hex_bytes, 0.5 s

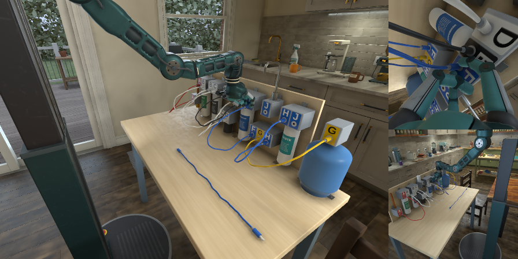R 251 330 874, 59 75 32, 65 -67 36, 31, tips 0 29 107, 18 10 152, -18 10 152. Base. Camera 579, 0 46 89, 100 0 0

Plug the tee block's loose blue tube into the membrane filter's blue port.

7F17BD80680184C7AACCC800800800800800800800800800800800800
